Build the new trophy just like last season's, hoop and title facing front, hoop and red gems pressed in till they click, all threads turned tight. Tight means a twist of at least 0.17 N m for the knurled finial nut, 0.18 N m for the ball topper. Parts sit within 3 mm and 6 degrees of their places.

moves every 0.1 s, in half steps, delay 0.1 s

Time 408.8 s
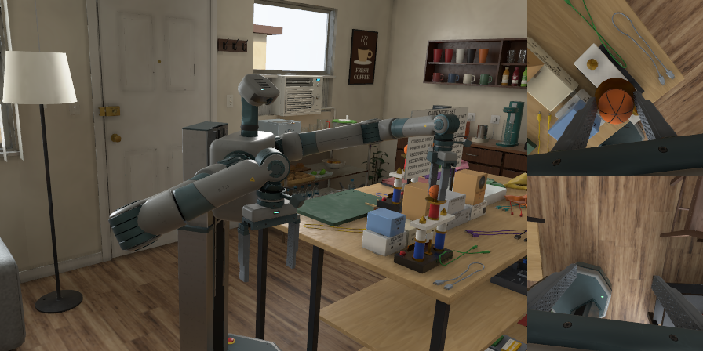C514 R506621495500600500417500444128e429588488 L663611637500600500520500402062e616561705

L498498502500350500500
L499498504500352500500
L499498504500352500500
L497498504500352500500
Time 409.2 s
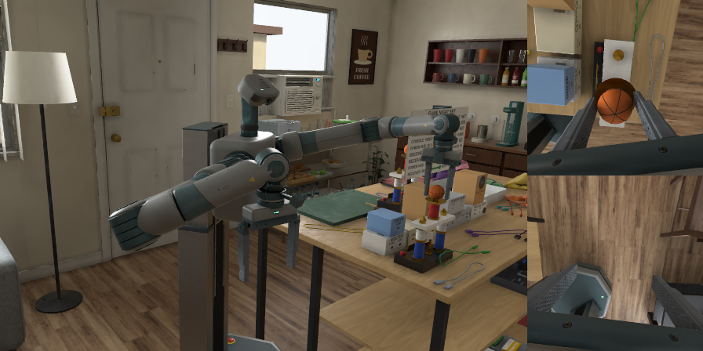C514 R506621495500600500417500444128e429588488 L663611636500600500586501449062e615559705

L498498502500352498500
L498498502500352498500
L500498502500352498500
L499498504498350500500e498486498
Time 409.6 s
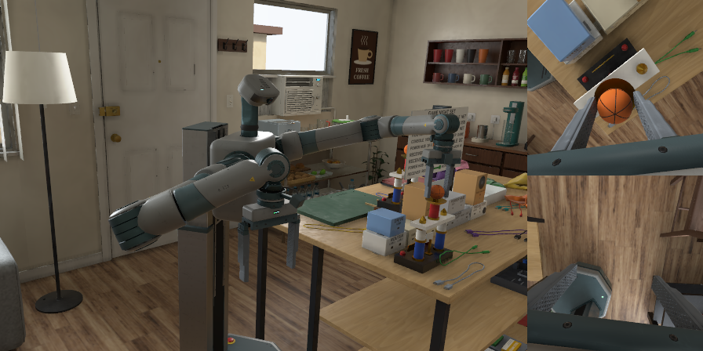C514 R506621495500600500417500444128e429588488 L663611636500600501598500518062e615558705

L497498504498350500500
L497498504498350500500
L497498504500352500500
L498498502500352500500
